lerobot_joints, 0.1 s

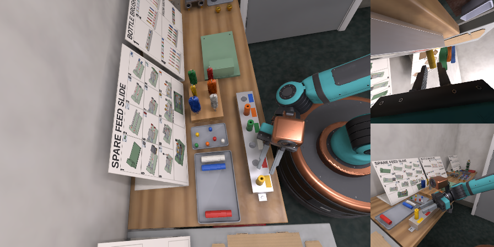R joints 20 -16 141 91 61 -123, 549 31 82, 68 68 -27, -71 71 0, 25. Camera 709 144 731, 3 -46 -89, -94 29 -18
{"j1.pos": 19.8, "j2.pos": -15.6, "j3.pos": 141.2, "j4.pos": 91.5, "j5.pos": 60.7, "j6.pos": -122.5, "grip.pos": 23}

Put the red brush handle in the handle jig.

{"j1.pos": 19.2, "j2.pos": -18.0, "j3.pos": 139.7, "j4.pos": 87.9, "j5.pos": 57.4, "j6.pos": -114.7, "grip.pos": 23}
